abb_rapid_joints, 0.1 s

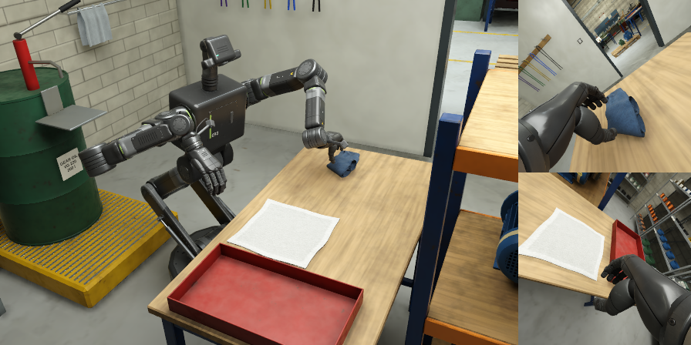R joints 108 84 -73 132 -100 83 -132, 411 -324 163, 0 0 -100, 100 0 0, 45, tips 15 17 124, 21 76 125, 4 77 125, -12 76 122, -28 79 109. L joints 124 9 -132 81 101 -115 157, 516 219 89, -7 37 -93, 19 -91 -37, 55, tips 15 -12 124, 21 -82 126, 4 -81 125, -13 -82 122, -27 -84 109. Torso joints 176. Base. Camera 1431 -1144 953, -61 62 -50, 73 68 -5
T_ROB_R: MoveAbsJ [108.1,84.4,-72.8,132.1,-99.8,83.2,-132.2], vmax, fine, tool0;
T_ROB_R: g_MoveTo 44.7;
T_ROB_R: Set_thumb [14.8,17.0,124.3];
T_ROB_R: Set_index [21.0,76.2,125.0];
T_ROB_R: Set_middle [3.7,77.1,124.8];
T_ROB_R: Set_ring [-12.5,76.4,121.9];
T_ROB_R: Set_little [-27.5,78.7,109.3];
T_ROB_L: MoveAbsJ [124.4,8.8,-131.8,81.1,101.0,-115.2,156.7], vmax, fine, tool0;
T_ROB_L: g_MoveTo 55.0;
T_ROB_L: Set_thumb [14.8,-11.6,124.2];
T_ROB_L: Set_index [20.9,-81.9,125.5];
T_ROB_L: Set_middle [3.7,-81.4,125.3];
T_ROB_L: Set_ring [-12.7,-82.1,121.5];
T_ROB_L: Set_little [-27.5,-84.3,109.1];
Set_torso [176.4];
Set_base [0.0,0.0,0.0];

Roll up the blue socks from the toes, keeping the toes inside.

T_ROB_R: MoveAbsJ [108.1,84.4,-72.9,132.1,-99.8,83.2,-132.1], vmax, fine, tool0;
T_ROB_R: g_MoveTo 44.8;
T_ROB_R: Set_thumb [14.7,17.1,124.3];
T_ROB_R: Set_index [21.1,75.4,125.0];
T_ROB_R: Set_middle [3.7,77.0,124.8];
T_ROB_R: Set_ring [-12.5,76.5,121.9];
T_ROB_R: Set_little [-27.5,78.9,109.3];
T_ROB_L: MoveAbsJ [120.8,8.7,-132.4,80.6,100.7,-113.9,159.8], vmax, fine, tool0;
T_ROB_L: g_MoveTo 55.2;
T_ROB_L: Set_thumb [14.9,-11.8,124.2];
T_ROB_L: Set_index [20.8,-82.1,125.5];
T_ROB_L: Set_middle [3.7,-81.5,125.2];
T_ROB_L: Set_ring [-12.7,-82.3,121.6];
T_ROB_L: Set_little [-27.4,-84.3,109.1];
Set_base [0.1,0.0,0.0];
